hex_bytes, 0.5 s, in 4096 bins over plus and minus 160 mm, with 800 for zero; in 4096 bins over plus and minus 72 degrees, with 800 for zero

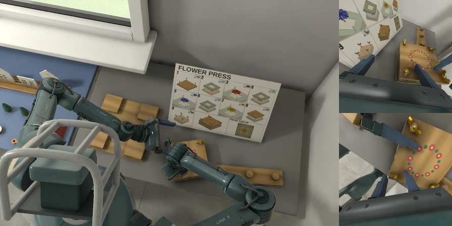R 25 1294 365, 0 100 -1, 78 1 63, 44. L 15 1297 507, 88 48 6, 8 -2 -100, 110. Base. Camera 1358, 0 90 43, 100 0 0

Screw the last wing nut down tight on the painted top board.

8007F87FF7FF80BAEDEB1800800800800800800013800800800
